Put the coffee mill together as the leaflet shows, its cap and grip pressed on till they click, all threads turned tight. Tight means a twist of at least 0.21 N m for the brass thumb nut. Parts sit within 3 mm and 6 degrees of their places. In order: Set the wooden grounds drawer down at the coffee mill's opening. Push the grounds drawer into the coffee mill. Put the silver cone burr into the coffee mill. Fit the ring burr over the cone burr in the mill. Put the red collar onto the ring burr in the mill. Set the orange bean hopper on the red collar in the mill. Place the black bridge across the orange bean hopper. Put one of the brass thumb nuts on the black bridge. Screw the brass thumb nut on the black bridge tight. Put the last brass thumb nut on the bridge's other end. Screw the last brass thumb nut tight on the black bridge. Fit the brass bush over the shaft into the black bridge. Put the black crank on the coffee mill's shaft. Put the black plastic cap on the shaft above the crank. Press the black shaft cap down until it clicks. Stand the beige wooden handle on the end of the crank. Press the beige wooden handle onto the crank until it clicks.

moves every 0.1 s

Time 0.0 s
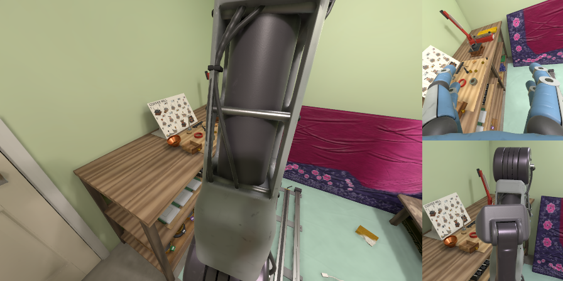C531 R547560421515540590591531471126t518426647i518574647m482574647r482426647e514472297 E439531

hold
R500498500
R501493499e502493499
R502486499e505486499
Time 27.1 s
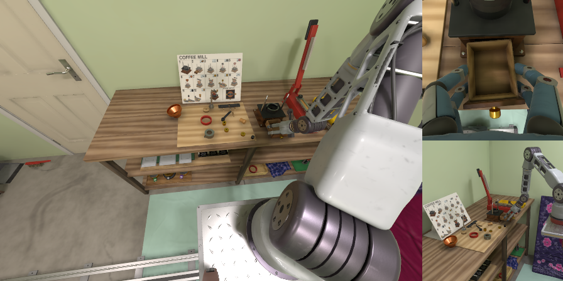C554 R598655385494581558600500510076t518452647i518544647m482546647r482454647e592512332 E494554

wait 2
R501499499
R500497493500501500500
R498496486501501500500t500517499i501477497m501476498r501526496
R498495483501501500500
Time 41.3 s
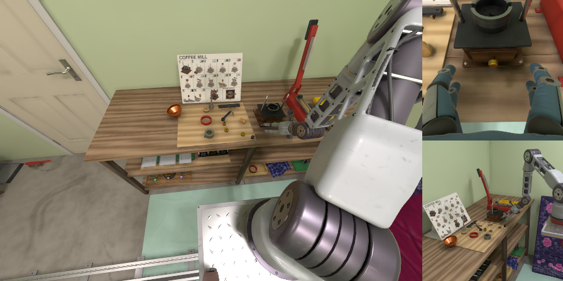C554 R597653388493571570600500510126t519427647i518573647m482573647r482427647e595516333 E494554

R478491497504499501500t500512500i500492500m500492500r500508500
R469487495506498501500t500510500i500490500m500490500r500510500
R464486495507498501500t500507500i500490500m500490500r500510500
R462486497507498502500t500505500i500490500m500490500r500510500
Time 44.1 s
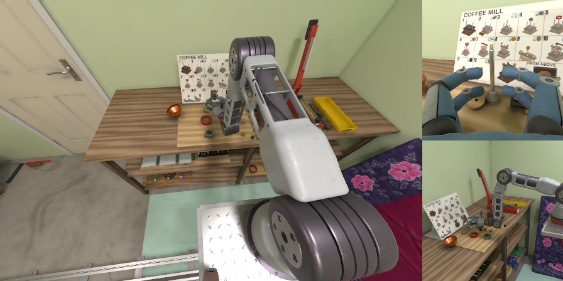C554 R503640434466501594594500534029t519477631i518523631m482523631r482477631e528547357 E494554

R497500506501500500500
hold
hold
hold
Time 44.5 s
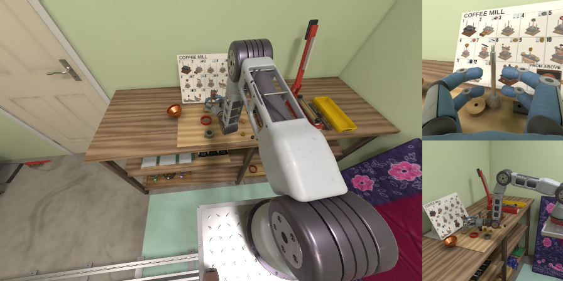C554 R502640435466500594594500534029t519477631i518523631m482523631r482477631e528548358 E494554

R499499507
R497498514501499501500
R495499517
R495500516
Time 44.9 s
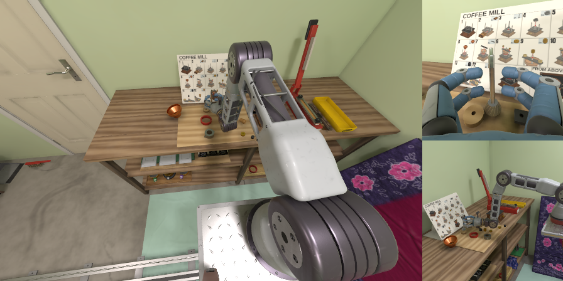C554 R501640441465499594594500535029t519477631i518523631m482523631r482477631e528549358 E494554

R496499510
hold
R500500500
Rt500501500i500498500m500498500r500502500
Rt500505500i500495500m500495500r500505500
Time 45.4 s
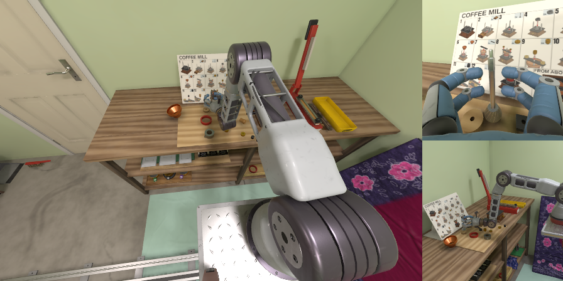C554 R500640442465499594594500535028t519478631i518522631m482522631r482478631e527550358 E494554

Ri500495500r500505500
Ri500495500m500495500r500505500
Rt500502500i500495500m500495500r500505500
Rt500502500i500495500m500495500r500505500
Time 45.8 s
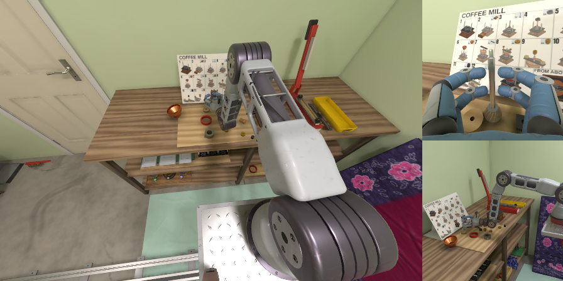C554 R500640442465499594594500535017t519483631i518515631m482516631r482484631e527550358 E494554

Rt500503500i500495500m500495500r500505500
Rt500504500i500495500m500495500r500505500
Rt500504500i500495500m500495500r500505500
Rt500504500i500495500m500495500r500500499
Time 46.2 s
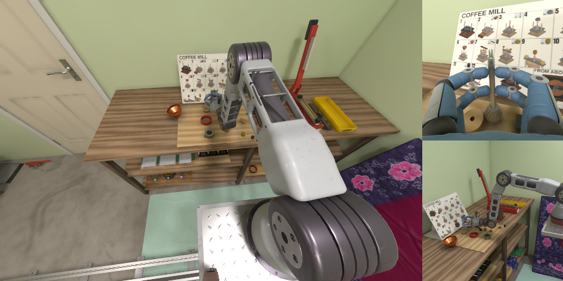C554 R500640442465499594594500535008t519487631i518511631m482511631r482488632e527550358 E494554

Rt500504500i500500499m500500499r500500499
Rt500501498i500496497m500496497r500505497
Rt500504496i500491494m500492494r500511495
Rt500506495i500486492m500487493r500514493
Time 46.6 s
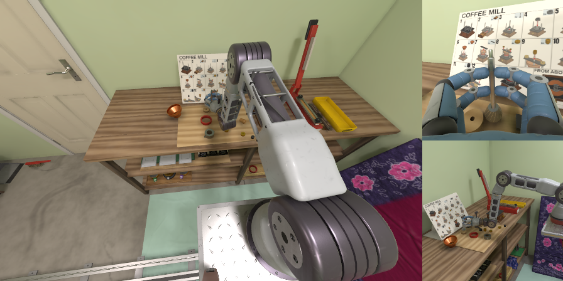C554 R500640442465499594594500535005t519488630i518509630m482510630r482489630e527550358 E494554

hold
Ri500489494
hold
hold
R500487500
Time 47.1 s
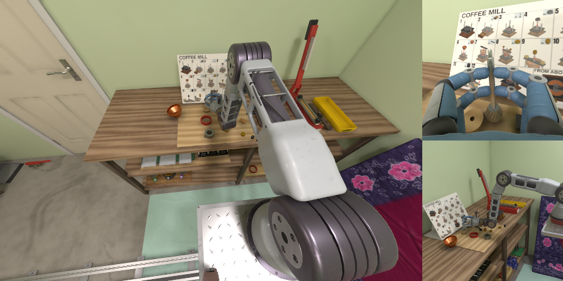C554 R500640442465499594594500535004t519488630i518509630m482510630r482489630e527550358 E494554

R500472500
R503453500
R507443499500501500500
R511435498
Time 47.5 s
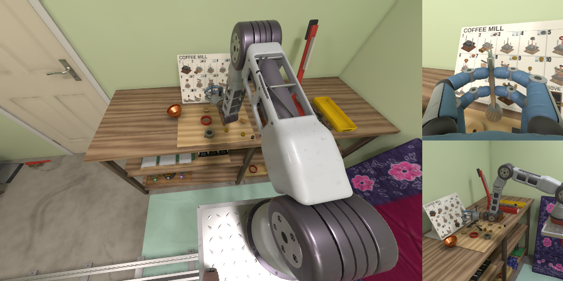C554 R502623442465499594594500535004t519488630i518509630m482510630r482489630e529534354 E494554

R514435497500501500500
R520438496500502500500
R526441494500502500500
R537451491500503500500
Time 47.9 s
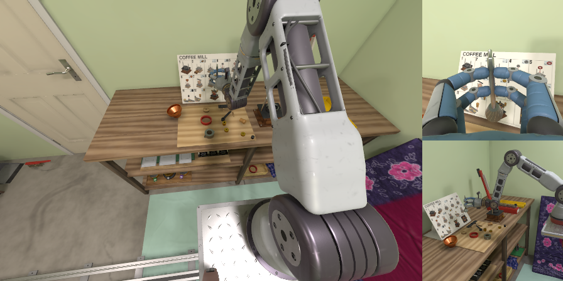C554 R510598440468499595595500532004t519488629i518509630m482510630r482489630e535511344 E494554

R548462489500504500500
R557477487500504500500
R562488486500505500500
R564497485500505500500
